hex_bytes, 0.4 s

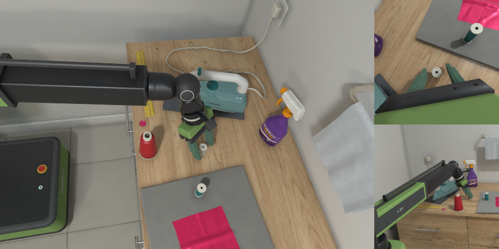R 129 779 346, 30 92 -25, -64 0 -77, 57. Camera 813, 8 87 48, 100 -10 0

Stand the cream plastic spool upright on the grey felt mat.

7FF8058287F97AB7FC7A3
